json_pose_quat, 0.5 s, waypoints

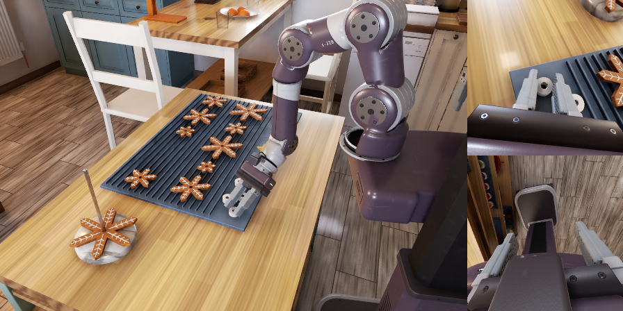R 256 -111 274, 0 0 -100, 0 -100 0, 94. L 44 491 32, -60 52 -61, 65 76 1, 26. Base. Camera -619 405 693, 80 11 -59, 14 -99 1
{"right": {"position": [0.256, -0.111, 0.274], "rotation": [0.001, 1.000, 0.000, -0.001], "gripper": 0.094}, "left": {"position": [0.044, 0.491, 0.032], "rotation": [0.413, -0.306, -0.843, -0.156], "gripper": 0.026}, "base": [0.000, 0.000, 0.000]}

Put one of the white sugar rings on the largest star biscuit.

{"left": {"position": [0.004, 0.599, 0.194], "rotation": [0.406, -0.341, -0.830, -0.173], "gripper": 0.022}}
